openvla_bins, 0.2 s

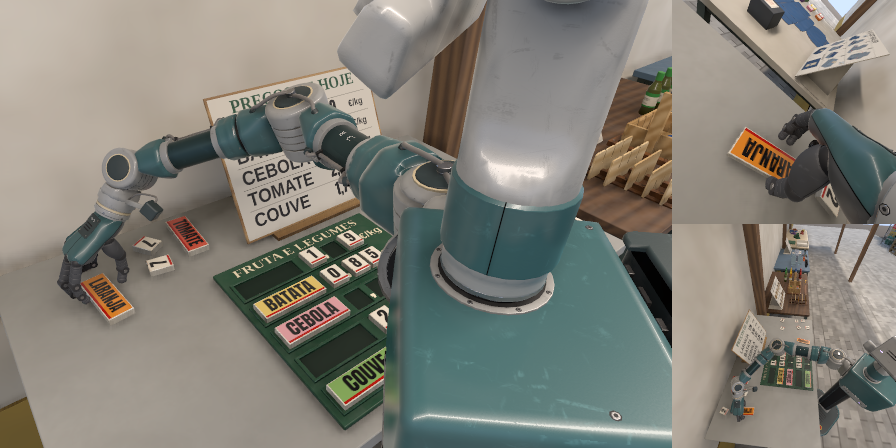R -424 112 891, -3 82 58, -72 38 -58, 54, tips 15 12 124, 24 81 125, 6 81 125, -10 40 66, -21 39 60. Base. Camera 1536, 3 -82 -58

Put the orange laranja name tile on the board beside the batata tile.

128 133 132 128 128 128 144 128 128 128 128 128 128 128 128 128 128 128 128 128 128 128 128 128 128
